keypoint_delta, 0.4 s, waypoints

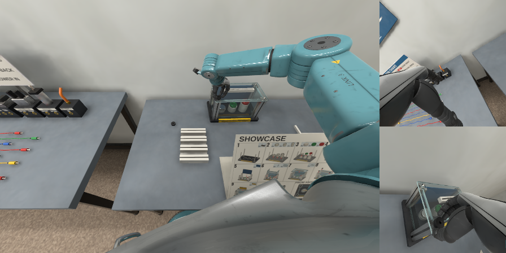R 153 426 535, 0 100 0, 79 0 61, 31, tips 14 23 124, 25 69 125, 6 69 125. L -480 178 142, 0 100 0, 34 0 -94, 96, tips 15 12 123, 21 -106 124, 4 -106 125. Base. Head -20 52. Camera 1391, 0 79 62, 100 0 0

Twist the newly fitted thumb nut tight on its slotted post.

R501501499540499475460500524t501497500i500502500m501503500 L500500500501500500501500500 B500500500
